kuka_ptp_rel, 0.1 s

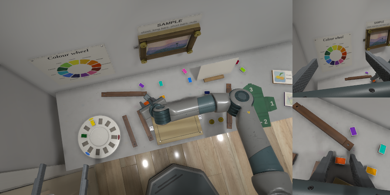R joints 65 31 -81 104 -141 82 75, 691 -124 844, 51 -1 -86, -2 -100 0, 45. L joints 151 -8 136 139 111 94 -147, 565 264 1270, 81 -55 -21, -55 -83 6, 128. Torso joints 716. Base. Camera 465 19 2000, 20 -13 -97, -54 -84 0

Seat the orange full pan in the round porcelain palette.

R: PTP_REL {A1 -0.31, A2 -0.05, A3 -0.08, A4 -0.26, A5 -0.31, A6 -0.30, A7 -0.03}
